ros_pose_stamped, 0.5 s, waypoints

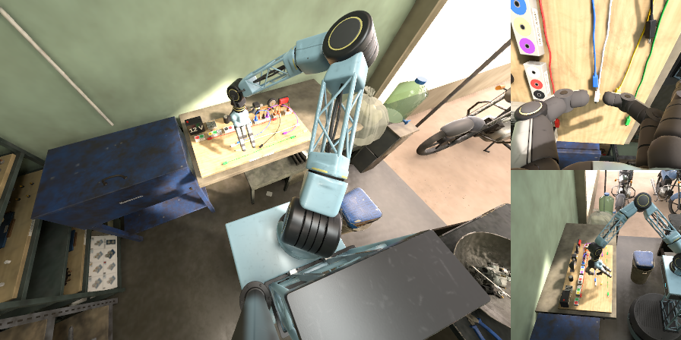R 696 36 92, -2 7 -100, -99 -13 1, 20, tips 0 -22 158, 30 125 156, 0 21 160, -30 125 157. Camera 4 181 850, 48 -17 -86, -33 -94 0
pose: {position: {x: 0.6963, y: 0.0357, z: 0.0920}, orientation: {x: -0.750, y: 0.660, z: 0.029, w: 0.018}}
gripper: {position: 0.0197}
thumb: {thumb_x: 0.0000, thumb_y: -0.0225, thumb_z: 0.1581}
index: {index_x: 0.0303, index_y: 0.1253, index_z: 0.1565}
middle: {middle_x: 0.0000, middle_y: 0.0205, middle_z: 0.1604}
ring: {ring_x: -0.0303, ring_y: 0.1252, ring_z: 0.1565}

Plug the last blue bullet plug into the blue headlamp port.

pose: {position: {x: 0.6923, y: 0.0469, z: 0.0428}, orientation: {x: -0.744, y: 0.629, z: 0.182, w: 0.134}}
gripper: {position: 0.0177}
thumb: {thumb_x: 0.0000, thumb_y: -0.0215, thumb_z: 0.1581}
index: {index_x: 0.0303, index_y: 0.1252, index_z: 0.1565}
middle: {middle_x: 0.0000, middle_y: 0.0203, middle_z: 0.1604}
ring: {ring_x: -0.0303, ring_y: 0.1251, ring_z: 0.1566}
